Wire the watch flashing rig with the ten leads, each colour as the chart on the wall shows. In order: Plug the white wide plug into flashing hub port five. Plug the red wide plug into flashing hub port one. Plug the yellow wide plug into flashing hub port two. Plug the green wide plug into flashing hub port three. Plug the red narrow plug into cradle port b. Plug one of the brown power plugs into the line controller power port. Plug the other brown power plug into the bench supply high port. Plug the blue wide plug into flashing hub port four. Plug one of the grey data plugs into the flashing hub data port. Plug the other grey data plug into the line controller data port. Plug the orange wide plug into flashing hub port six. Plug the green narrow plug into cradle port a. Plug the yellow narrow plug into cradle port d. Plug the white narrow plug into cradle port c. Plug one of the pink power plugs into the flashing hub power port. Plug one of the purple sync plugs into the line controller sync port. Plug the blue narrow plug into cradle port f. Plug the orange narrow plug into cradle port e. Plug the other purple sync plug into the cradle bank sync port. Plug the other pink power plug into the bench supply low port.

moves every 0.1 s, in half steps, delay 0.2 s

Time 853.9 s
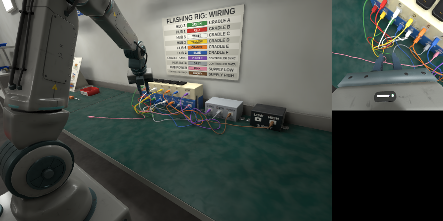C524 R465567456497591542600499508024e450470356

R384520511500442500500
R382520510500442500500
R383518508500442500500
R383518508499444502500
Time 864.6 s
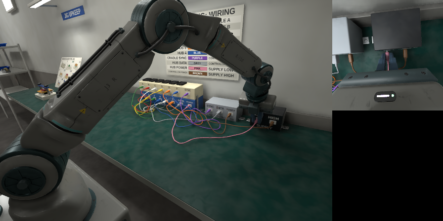C524 R583589403526591532577500437010e498498347

R499498497
R498498495501500498500
hold
hold
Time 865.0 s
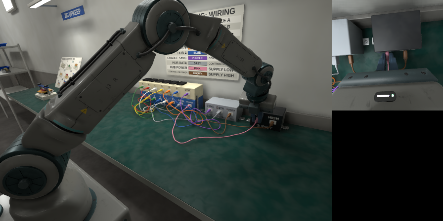C524 R584589404526591532577500437010e498497347

R496498498500500500512
hold
hold
hold
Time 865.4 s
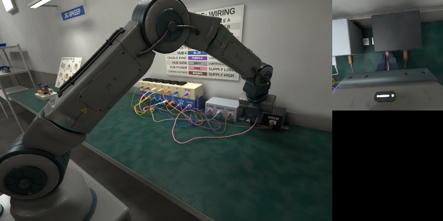C524 R584589404526591532577500437021e498497347

R499496497
R494478490
R485456481
R474436467
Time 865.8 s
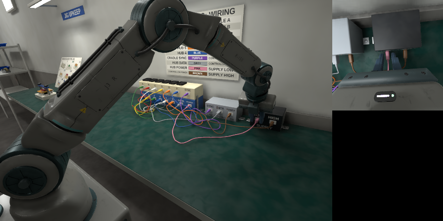C524 R583589403526591532577500437022e498497347

R464426454
R458422444
R453424442
R451428441
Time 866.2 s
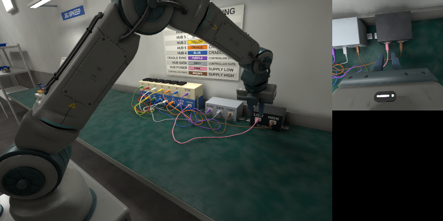C524 R578576396527591532577500437022e491488342

R450430438499500502540
R450430438499500502540
R452430439500500500540
R453434442500500500540
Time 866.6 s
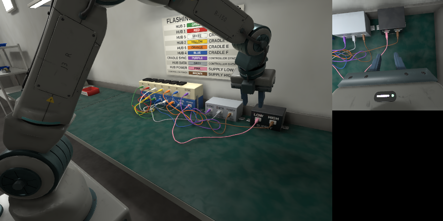C524 R568561384527591532577500436052e478476333

R457440446499500502540
R467452458499500502500
R476466471
R486482482
